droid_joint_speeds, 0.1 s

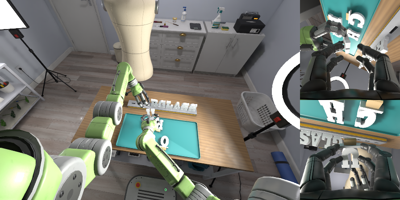R joints -50 -14 24 86 112 72 120, 505 59 124, 85 0 -53, -10 98 -17, 48, tips 18 -31 146, 18 33 146, -18 28 145, -18 -27 145. L joints 4 32 37 23 93 -147 -105, 566 103 193, -32 -53 -79, 90 8 -42, 34, tips 18 25 146, 18 -25 147, -18 -25 147, -18 25 146. Torso joints 760. Base. Camera 108 12 839, 60 8 -79, 14 -99 0

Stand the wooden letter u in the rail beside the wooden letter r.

[-0.04, 0.06, -0.01, -0.09, -0.09, -0.01, 0.09, 0.74, 0.000, 0.000, 0.000, 0.000, 0.000, 0.000, 0.000, 0.000, 0.000, 0.000, 0.000, 0.000, 0.01, -0.10, 0.04, 0.05, 0.00, 0.00, -0.01, 0.73, 0.000, 0.000, 0.000, 0.000, 0.000, 0.000, 0.000, 0.000, 0.000, 0.000, 0.000, 0.000, 0.010, 0.000, 0.000, 0.00]
